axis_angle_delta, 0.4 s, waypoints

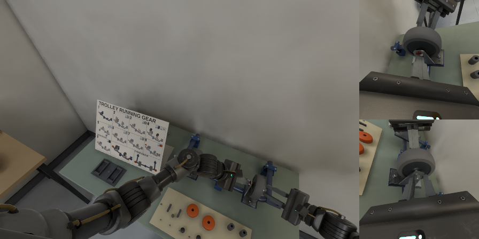R 424 -303 137, 60 67 -43, 71 -21 67, 23. L 450 -215 136, 7 -82 -56, -83 26 -49, 0. Base. Camera 129 13 817, 68 10 -73, 15 -99 0

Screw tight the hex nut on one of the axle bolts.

right position: -0.1 -0.1 -0.1; rotation: -0.29 -0.96 -0.01 45.1
left position: -0.1 -0.2 0.0; rotation: -0.82 0.02 -0.57 0.2
base: 0.0 0.0 0.0
